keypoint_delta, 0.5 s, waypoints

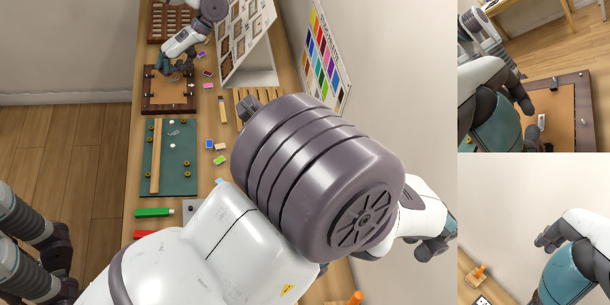R 164 448 233, 0 100 0, 94 0 34, 119, tips 21 -14 152, 30 130 154, 6 130 155. L -130 942 1112, -4 100 -2, 85 5 53, 6, tips 24 -39 134, 26 -77 136, 9 -54 93. Base. Camera 988, 3 76 64, 100 -4 0

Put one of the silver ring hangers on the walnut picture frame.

R500500500 L500500503496500508515499480t500500500i500500500m500500500 B500500500
